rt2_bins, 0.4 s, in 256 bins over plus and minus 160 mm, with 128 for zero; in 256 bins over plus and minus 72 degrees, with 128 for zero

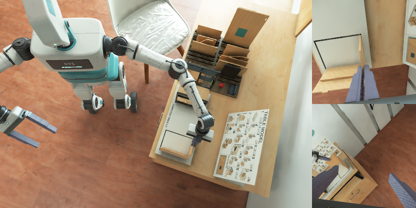R 505 -71 502, 38 65 -66, 35 -76 -55, 128. L 503 622 182, 25 -9 -96, 34 94 0, 4. Base. Camera 688 415 1482, -31 0 -95, 2 100 -1

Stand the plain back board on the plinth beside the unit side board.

0 128 128 128 128 128 128 0 132 126 122 129 129 128 255 128 128 128
